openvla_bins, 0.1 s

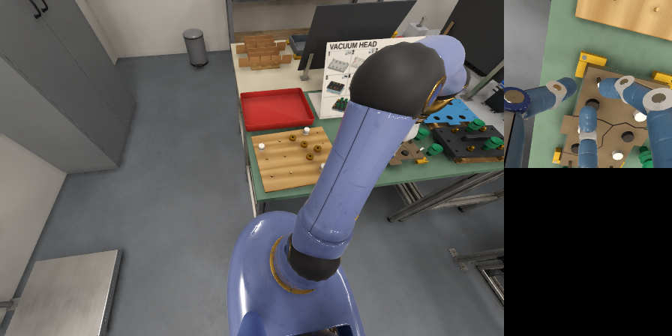R 420 -62 643, -5 52 85, 10 -85 52, 25, tips 0 -21 147, 17 10 146, -17 10 146. Base. Head -9 57. Camera 634, 0 -54 -84

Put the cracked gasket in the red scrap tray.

135 130 128 130 134 159 45 128 128 128 128 128 128 128 128 128 128 128 128 128 128
